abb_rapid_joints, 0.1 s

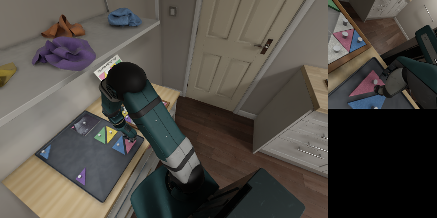R joints -15 34 113 57 158, 429 94 55, 12 26 -96, -82 -52 -24, 11, tips 15 28 124, 15 65 125, 6 43 74. Torso joints 641. Base. Camera 5 130 769, 54 -37 -76, -56 -83 0
MoveAbsJ [-14.6,34.2,113.5,56.8,158.4], vmax, fine, tool0;
g_MoveTo 11.0;
Set_thumb [15.0,28.3,124.0];
Set_index [15.3,65.4,125.5];
Set_middle [6.1,43.2,74.3];
Set_torso [641.0];
Set_base [0.0,0.0,0.0];

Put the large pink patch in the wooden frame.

MoveAbsJ [-14.4,34.6,113.2,56.6,158.3], vmax, fine, tool0;
g_MoveTo 11.3;
Set_thumb [14.9,28.2,124.0];
Set_index [15.1,65.1,125.4];
Set_middle [5.7,43.5,74.1];
